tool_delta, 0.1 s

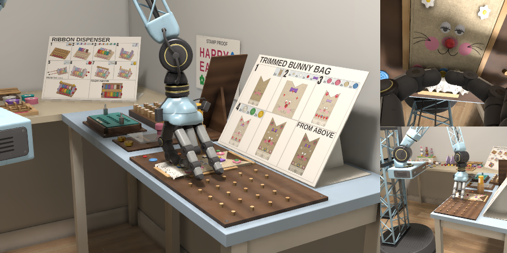R -26 410 1180, 3 100 -4, 60 -5 -80, 5, tips 0 -16 158, 30 117 164, 0 12 160, -30 117 164. Base. Camera 426, 0 26 97, 100 0 0

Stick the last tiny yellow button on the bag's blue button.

R500500499500500500498t500501500i500501499m500499500r500500500 B500500500
